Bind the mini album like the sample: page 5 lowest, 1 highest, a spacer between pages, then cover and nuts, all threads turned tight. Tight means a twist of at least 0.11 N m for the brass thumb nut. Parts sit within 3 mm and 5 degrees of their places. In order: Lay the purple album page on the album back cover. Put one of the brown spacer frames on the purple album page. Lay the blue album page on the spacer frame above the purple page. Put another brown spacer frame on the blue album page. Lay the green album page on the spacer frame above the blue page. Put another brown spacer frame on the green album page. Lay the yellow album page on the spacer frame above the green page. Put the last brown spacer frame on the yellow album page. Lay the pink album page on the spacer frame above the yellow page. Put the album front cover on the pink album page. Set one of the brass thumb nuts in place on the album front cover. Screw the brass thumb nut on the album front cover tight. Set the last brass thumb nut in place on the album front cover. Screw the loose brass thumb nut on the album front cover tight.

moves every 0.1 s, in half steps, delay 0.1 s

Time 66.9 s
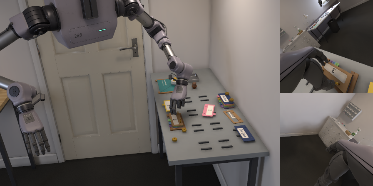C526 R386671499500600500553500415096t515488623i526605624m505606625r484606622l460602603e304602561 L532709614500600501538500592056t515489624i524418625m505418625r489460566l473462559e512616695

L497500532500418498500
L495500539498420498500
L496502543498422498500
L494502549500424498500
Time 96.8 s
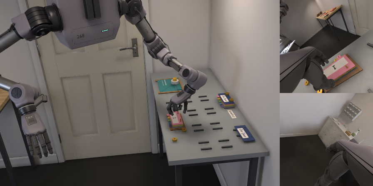C526 R390671494500600500553500415096t515488623i526605624m505606625r484606622l460602603e309602556 L535709605500600500600500506052t515487624i524420625m505420625r489460566l473462559e513638664

hold
hold
L510500495500486500500t500502500i500498500m500498500 B501500500
L527498488500470500500t500506500i501494500m500494500
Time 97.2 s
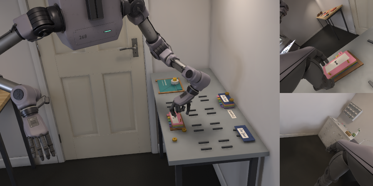C526 R392671492500600500553500415096t515488623i526605624m505606625r484606622l460602603e311602554 L537709603500600500600500506052t515487624i524420625m505420625r489460566l473462559e515638661

L545498482500450500500t500509500i501491500m500491500
L554500477500436500500t500511500i501490500m500490500
L560502475500424500500m500493500
L564500471500420498500
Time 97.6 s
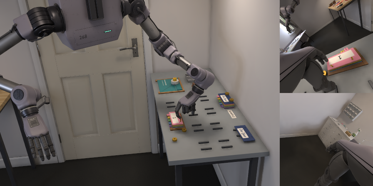C526 R393671491500600500553500415096t515488623i526605624m505606625r484606622l460602603e312602553 L545709599500600501593500537070t515495624i524411625m505411625r489460566l473462559e522633663

L566500472498418498500
L568500470498416500500
L568500470498416500500
L566500470500418498500
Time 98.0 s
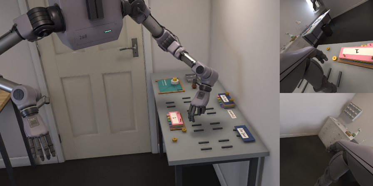C526 R393671491500600500553500415096t515488623i526605624m505606625r484606622l460602603e312602553 L558709593500600501558500581077t515500624i525408625m505407625r489460566l473462559e527628667

L566500470500418498500
L566500470500418498500
L568500470498416498500
L566500470498418498500
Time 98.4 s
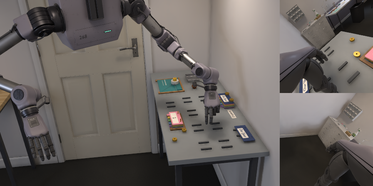C526 R393671491500600500553500415096t515488623i526605624m505606625r484606622l460602603e312602553 L572709587499600501504499600077t515500624i525408625m505407625r489460566l473462559e525629666

L566500468500416498500
L567500466502416498500
L565500466500418498500
L568500468500416496500
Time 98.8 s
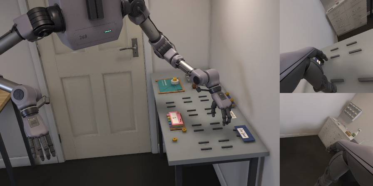C526 R393671491500600500553500415096t515488623i526605624m505606625r484606622l460602603e312602553 L585709581499600500449499586077t515500624i525408625m505407625r489460566l473462559e520637658

L566500470502418496500
L566500468502418498500
L568502468502416498500
L566510470502418498500
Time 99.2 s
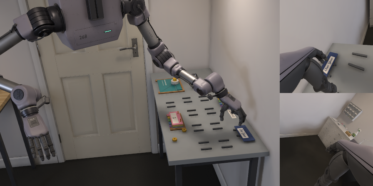C526 R393671491500600500553500415096t515488623i526605624m505606625r484606622l460602603e312602553 L599709575499600500410499544077t515500624i525408625m505407625r489460566l473462559e518644640

L552528476502434498500
L537542481502454498500
L517548491502474498500
L504544496
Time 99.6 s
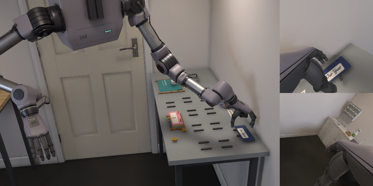C526 R393671491500600500553500415096t515488623i526605624m505606625r484606622l460602603e312602553 L610714571499600500400499499077t515500624i525408625m505407625r489460566l473462559e522642617

L500528500
Lm500499500
hold
hold
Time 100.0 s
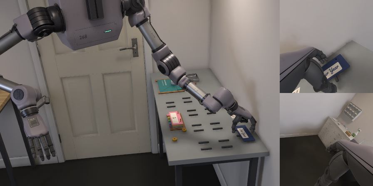C526 R393671491500600500553500415096t515488623i526605624m505606625r484606622l460602603e312602553 L611720570500600500400500494078t515500624i525408625m505407625r489460566l473462559e523641611

hold
Lm500499500
L502498500
hold
Lm500499500
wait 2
L502506500m500498500
L502514500500498500500t500497500i500503500m500501500
L502512500500500502500t500494500i499506500m500505500
Lt500491500i499509500m500509500
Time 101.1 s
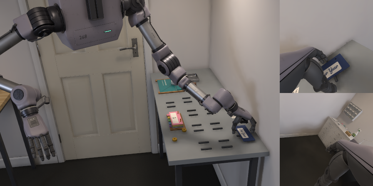C526 R393671491500600500553500415096t515488623i526605624m505606625r484606622l460602603e312602553 L611722570501600500400501493075t515498624i525409625m505408625r489460566l473462559e523641610

Lt500489500i499510500m500510500
Lt500489500i499510500m500511500
Lt500489500i499511500m500511500
Lt500490500i499511500m500511500
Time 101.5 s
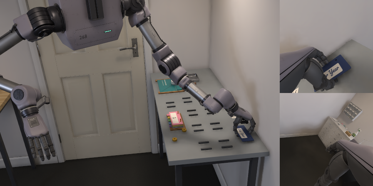C526 R393671491500600500553500415096t515488623i526605624m505606625r484606622l460602603e312602553 L611722570500600500400500494050t515486624i523422625m505421626r489460566l473462559e524640609

Lt500492500i500505500m500505500
Lt500501500i500501500
Lt501495499i500503499m500504498r500500499
Lt501488498i500506499m500507498r500500497l500500498
Lt502482496i499508498m500509497
Lt502482497r500500497l500500497
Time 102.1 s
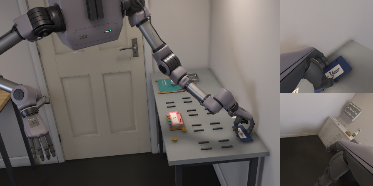C526 R393671491500600500553500415096t515488623i526605624m505606625r484606622l460602603e312602553 L611722570500600500400500494042t515484624i523428625m505426625r489460565l473462559e524640609

L498500500r500500497
L500484500l500500498
L500460500r500500497l500500498
L498432504
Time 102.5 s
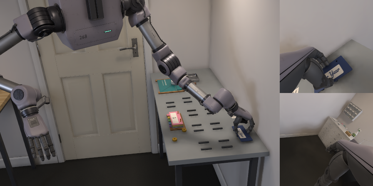C526 R393671491500600500553500415096t515488623i526605624m505606625r484606622l460602603e312602553 L611721570500600500400500494041t514483624i523428625m505426625r489460561l473462556e524641610

L485420511r500499497l500499498
L456438530
L428462548r500499498l500499498
L407488562
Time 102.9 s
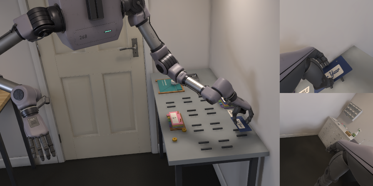C526 R393671491500600500553500415096t515488623i526605624m505606625r484606622l460602603e312602553 L607707572500600500400500494041t514483624i523428625m505426625r488459558l473462553e520644623

L403498564
L405502564500502500500r500499499l500499499
L403502566
L401502568
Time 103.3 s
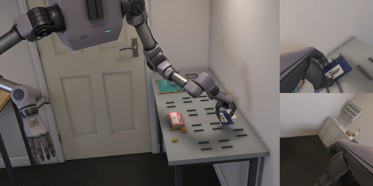C526 R393671491500600500553500415096t515488623i526605624m505606625r484606622l460602603e312602553 L589705585500600500400500494041t514483624i523428625m505426625r488458556l472461552e508647643

L401502566
L405502564
L405502564
L407502564
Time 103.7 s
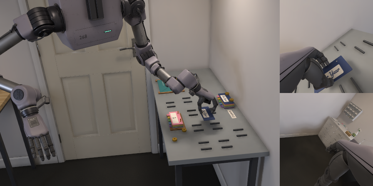C526 R393671491500600500553500415096t515488623i526605624m505606625r484606622l460602603e312602553 L569705599501600500400501495041t514483624i523428625m505426625r488458556l472460551e493644661

L416500557
L433500544
L454500532
L477500516
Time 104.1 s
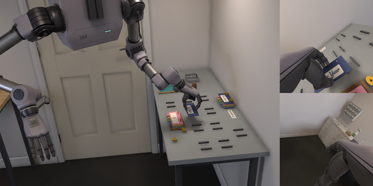C526 R393671491500600500553500415096t515488623i526605624m505606625r484606622l460602603e312602553 L551705610500600500400500495041t514483624i523428625m505426625r488458556l472460551e479638673

hold
hold
hold
L484504497
